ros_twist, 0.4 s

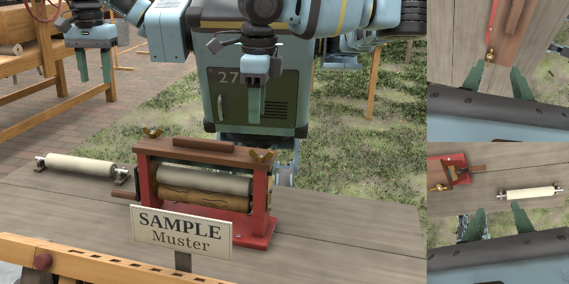R 399 -340 322, 0 0 -100, 0 -100 0, 46. L 511 56 295, 0 0 -100, -100 6 0, 46. Base. Camera 1323 136 581, -90 -19 -39, -20 98 -1

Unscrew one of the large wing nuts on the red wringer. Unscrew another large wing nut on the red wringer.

right_twist: {linear: {x: 0.000, y: 0.000, z: 0.000}, angular: {x: 0.00, y: 0.00, z: 0.00}}
right_gripper: {position: 0.046}
left_twist: {linear: {x: 0.052, y: 0.029, z: -0.052}, angular: {x: 0.01, y: 0.00, z: 1.01}}
left_gripper: {position: 0.046}
cmd_vel: {linear: {x: 0.000, y: 0.000}, angular: {z: 0.000}}
